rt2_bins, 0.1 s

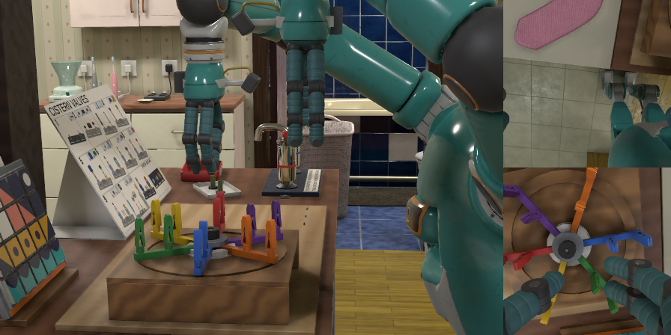R 487 49 232, -1 0 -100, 19 98 -1, 32, tips 0 -28 146, 12 22 147, -12 21 147. L 344 296 324, 0 0 -100, 0 -100 0, 126, tips 0 75 145, 12 -74 147, -12 -74 147. Base. Camera 353 1223 466, 6 -98 -20, -100 -6 -2

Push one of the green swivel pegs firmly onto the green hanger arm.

0 134 128 126 128 128 128 212 128 136 127 128 124 127 128 123 127 128 128 128 128 128 128 0 128 128 128 128 128 128 128 128 128 128 128 128
